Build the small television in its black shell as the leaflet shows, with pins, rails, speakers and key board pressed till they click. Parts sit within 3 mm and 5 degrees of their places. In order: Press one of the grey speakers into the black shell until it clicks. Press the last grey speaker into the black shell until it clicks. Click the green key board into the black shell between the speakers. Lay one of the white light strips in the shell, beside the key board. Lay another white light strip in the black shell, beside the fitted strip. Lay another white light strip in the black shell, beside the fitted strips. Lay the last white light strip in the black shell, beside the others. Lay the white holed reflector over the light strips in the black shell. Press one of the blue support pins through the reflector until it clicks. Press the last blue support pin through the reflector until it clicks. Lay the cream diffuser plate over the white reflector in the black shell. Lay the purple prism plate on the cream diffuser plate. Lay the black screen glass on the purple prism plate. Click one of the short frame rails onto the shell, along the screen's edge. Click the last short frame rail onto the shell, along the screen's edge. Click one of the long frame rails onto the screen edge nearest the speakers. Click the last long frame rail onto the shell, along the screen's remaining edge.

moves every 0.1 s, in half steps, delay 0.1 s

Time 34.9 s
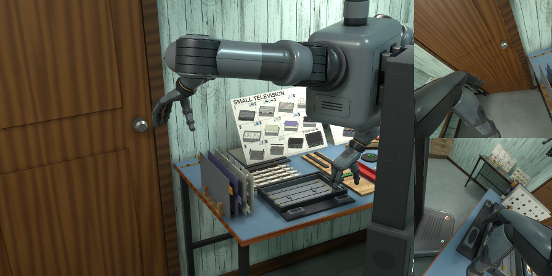C522 R618720658501600500408501462070t517488622i529604624m506545585r487540566e691614630 L471637617500600499580499440096t517513622i529394623m506393625r482393621e491559518

Rm500499491
Rm500500497
Rt500505501i500499500m500500498
R507492519500502500500t500513502i500493501
R516482544500506500500t500516499i499489500
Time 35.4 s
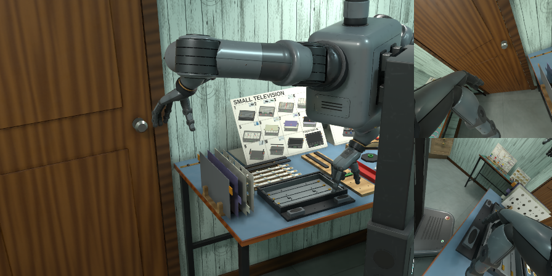C522 R618720658501600500408501462068t517489622i529603625m506544575r487540566e691614630 L471637617500600499580499440096t517513622i529394623m506393625r482393621e491559518

R526482571500508500500t500514495i499491499e503494524
R532492593500508500500t500512489e499502532
R535502605500510500500t500505493i500494492
R537510607500510500500t500503494i500494492
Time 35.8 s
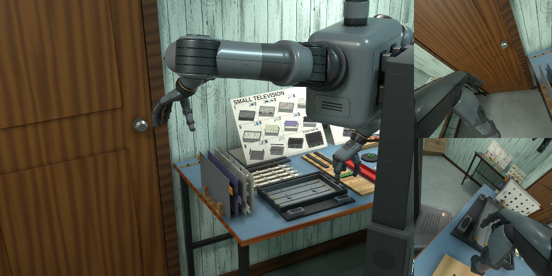C522 R624717675501600501405501468040t517510616i527589625m506544575r487540566e691613637 L471637617500600499580499440096t517513622i529394623m506393625r482393621e491559518

R536518603500510500500t500502496i500496493
R533526597501510502500i500496493
R524530572t500503500i500497500
R516530544502504499500t500500499i500500499
